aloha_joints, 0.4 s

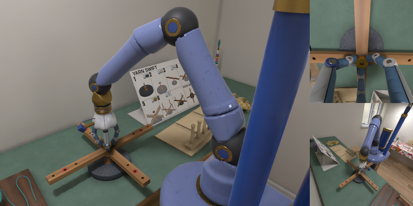R joints -9 27 16 108 -9 47 56, 467 163 926, -1 1 -100, 90 -44 -1, 25, tips 0 -20 145, 18 10 145, -19 10 145. Torso joints 530. Base. Camera -168 472 1471, 67 -58 -47, -65 -76 1
[-0.155, 0.474, 0.276, 1.879, -0.161, 0.815, 0.973, 0.18, 0.000, -0.020, 0.145, 0.018, 0.010, 0.145, -0.019, 0.010, 0.145, 0.530, 0.000, 0.000, 0.000]

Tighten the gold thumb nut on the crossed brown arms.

[-0.287, 0.460, 0.110, 1.879, -0.054, 0.804, 1.748, 0.07, 0.000, -0.003, 0.136, -0.005, -0.001, 0.131, 0.004, -0.003, 0.132, 0.530, 0.000, 0.000, 0.000]
